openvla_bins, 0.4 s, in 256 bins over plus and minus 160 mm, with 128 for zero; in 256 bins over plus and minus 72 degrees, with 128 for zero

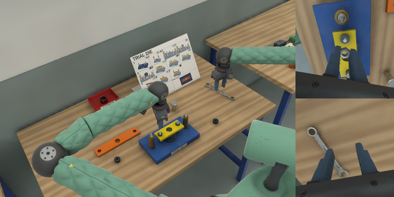R 408 -67 1548, 6 73 68, -88 36 -31, 40. L 58 122 1301, 7 73 68, -25 -65 72, 16. Base. Camera 1147, -7 -73 -68

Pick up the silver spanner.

169 111 164 126 113 114 93 128 128 128 128 128 128 0 128 128 128
